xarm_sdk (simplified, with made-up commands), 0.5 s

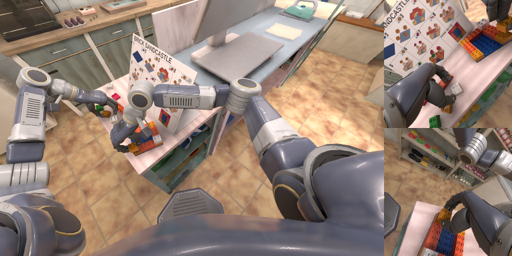R 352 185 921, -1 -1 -100, -27 96 -1, 25, tips 15 27 124, 24 67 125, 7 67 125, -10 42 56, -22 42 51. L 548 313 912, 0 -1 -100, -29 96 0, 39, tips 15 -20 124, 23 -74 125, 7 -74 125, -10 -40 66, -22 -39 59. Base. Camera 103 -9 1388, 53 -9 -84, -17 -99 0
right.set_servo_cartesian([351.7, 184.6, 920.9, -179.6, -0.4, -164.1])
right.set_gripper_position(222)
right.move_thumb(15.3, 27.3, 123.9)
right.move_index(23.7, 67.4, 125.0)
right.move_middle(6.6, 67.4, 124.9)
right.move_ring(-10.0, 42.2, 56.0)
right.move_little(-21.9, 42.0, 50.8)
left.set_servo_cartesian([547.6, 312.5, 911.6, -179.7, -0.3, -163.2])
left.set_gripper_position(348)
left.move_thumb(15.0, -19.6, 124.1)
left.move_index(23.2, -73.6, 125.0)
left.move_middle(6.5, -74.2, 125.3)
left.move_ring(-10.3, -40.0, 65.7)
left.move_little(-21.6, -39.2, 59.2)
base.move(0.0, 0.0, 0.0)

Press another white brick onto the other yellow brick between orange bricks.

right.set_servo_cartesian([357.7, 187.9, 908.4, -179.9, 0.2, -163.6])
right.set_gripper_position(93)
right.move_thumb(19.8, 65.6, 106.4)
right.move_index(21.3, 47.0, 118.1)
right.move_middle(5.4, 46.8, 115.9)
right.move_ring(-10.5, 41.7, 56.6)
right.move_little(-21.2, 41.2, 51.4)
left.set_servo_cartesian([547.3, 312.0, 911.9, -179.9, -0.2, -163.2])
left.set_gripper_position(349)
left.move_thumb(15.1, -19.5, 124.2)
left.move_index(23.3, -73.0, 125.1)
left.move_middle(6.5, -74.6, 125.0)
left.move_ring(-10.4, -40.3, 66.6)
left.move_little(-20.9, -39.1, 58.7)
base.move(0.0, 0.1, 0.0)
